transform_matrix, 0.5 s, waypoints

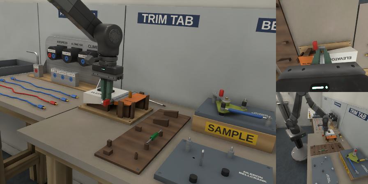R 468 293 86, -1 0 -100, -86 51 1, 12. Base. Camera 570 -485 345, 2 96 -29, 100 0 8
matrix: -0.513 -0.858 -0.006 0.468 -0.858 0.513 0.003 0.293 0.001 0.006 -1.000 0.086; gripper: 0.012
base: 0.000 0.000 0.000

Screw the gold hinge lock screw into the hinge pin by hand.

matrix: 0.592 -0.806 -0.004 0.467 -0.806 -0.592 -0.007 0.294 0.003 0.007 -1.000 0.086
